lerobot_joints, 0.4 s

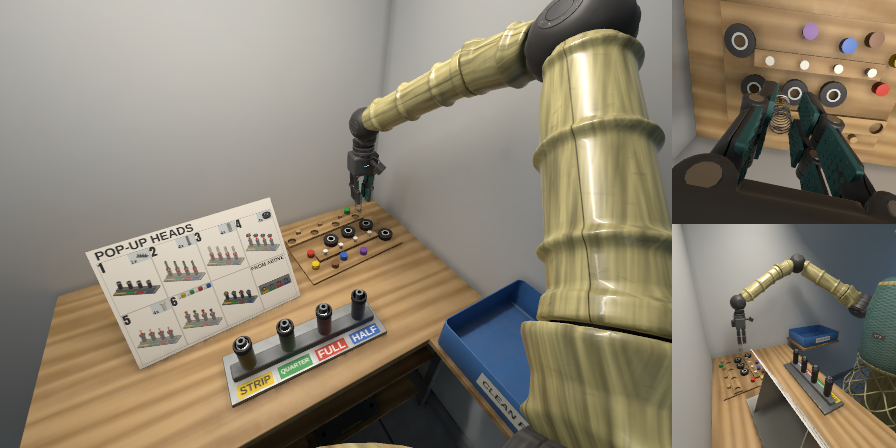R joints 130 33 20 85 -46 -57 17, 840 -411 190, 1 -1 -100, 1 100 -1, 23. Torso joints 652. Base. Camera 130 -34 712, 72 -30 -63, -38 -93 0
{"j1.pos": 130.5, "j2.pos": 33.2, "j3.pos": 19.6, "j4.pos": 84.5, "j5.pos": -45.5, "j6.pos": -56.6, "j7.pos": 16.8, "grip.pos": 20, "t1.pos": 651.8, "forward.pos": 0.0, "left.pos": 0.0, "turn_left.pos": 0.0}

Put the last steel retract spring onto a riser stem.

{"j1.pos": 141.6, "j2.pos": 34.5, "j3.pos": 16.3, "j4.pos": 104.1, "j5.pos": -49.7, "j6.pos": -52.2, "j7.pos": 21.5, "grip.pos": 9, "t1.pos": 651.6, "forward.pos": -0.2, "left.pos": 0.0, "turn_left.pos": 0.0}
